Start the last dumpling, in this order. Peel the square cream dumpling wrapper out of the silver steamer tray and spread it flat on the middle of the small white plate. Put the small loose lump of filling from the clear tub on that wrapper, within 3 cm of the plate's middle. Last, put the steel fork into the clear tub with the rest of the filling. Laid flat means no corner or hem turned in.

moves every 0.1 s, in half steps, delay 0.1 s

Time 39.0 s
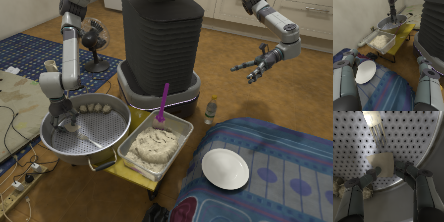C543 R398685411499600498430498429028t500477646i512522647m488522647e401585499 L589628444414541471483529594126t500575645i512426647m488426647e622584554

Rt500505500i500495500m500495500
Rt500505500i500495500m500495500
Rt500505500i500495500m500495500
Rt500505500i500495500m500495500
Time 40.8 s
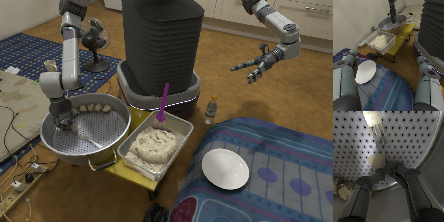C543 R398685411499600498430498429000t500494647i512506648m488505648e401585499 L589628444414541471483529594126t500575645i512426647m488426647e622584554

R502434501497496500500
R504416501493492500500
R509402502491486498500
R516396499488482499500
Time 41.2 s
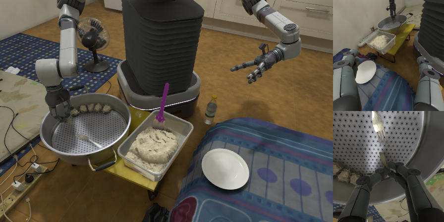C543 R399666411499600494434495425000t500494647i512506648m488505648e397578506 L589628444414541471483529594126t500575645i512426647m488426647e622584554

R529402494486478499500
R546410492484474498500
R568438486485474496500e490482513
R590464480484474498500e496498495
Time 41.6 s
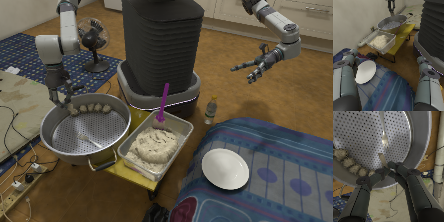C543 R409648409502598482449486415000t500494647i512506648m488505648e395572512 L589628444414541471483529594126t500575645i512426647m488426647e622584554

R600486477484476498500
R602494476485478496500
R601500478487480498500
R603500479486480499500
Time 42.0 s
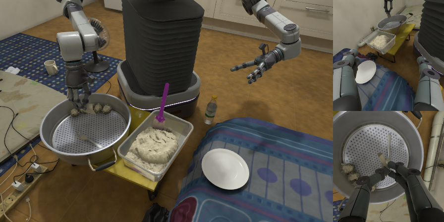C543 R431647403507596472464477410000t500494647i512506648m488505648e397576509 L589628444414541471483529594126t500575645i512426647m488426647e622584554

R601500478487478498500
R602498476485478496500
R600500477485480496500
R598500478487480498500
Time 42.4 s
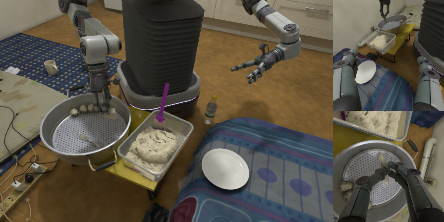C543 R454647397513592464478467408000t500494647i512506648m488505648e401584502 L589628444414541471483529594126t500575645i512426647m488426647e622584554

R602500476486478499500
R600500477487478498500
R601498478487478498500e532536454
R601498478485480496500e535536453
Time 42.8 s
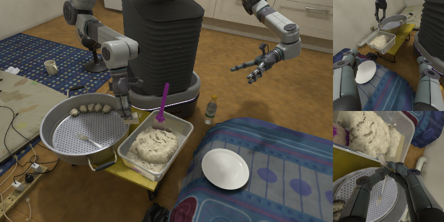C543 R477647392520588458493458409000t500494647i512506648m488505648e408592493 L589628444414541471483529594126t500575645i512426647m488426647e622584554

R598500478485480496500
R600500477487478498500
R602498476487478498500
R602500476485478496500
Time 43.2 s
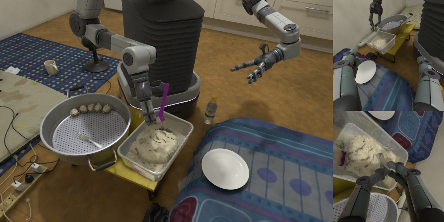C543 R499648386528583452506449414000t500494647i512506648m488505648e418600483 L590628444414541471483529594126t500575645i512426647m488426647e622584554

R601500478484478498500
R601500478487478498500
R600498477487480498500
R598498476487480498500
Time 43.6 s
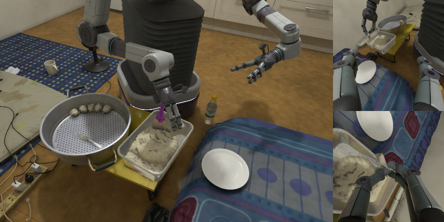C543 R519648381536579449518441421000t500494647i512506648m488505648e427604476 L590628444414541471483529594126t500575645i512426647m488426647e622584554

R600502477487478498500
R597506477485478496500
R597514477485478496500e555502449
R597524477484476498500
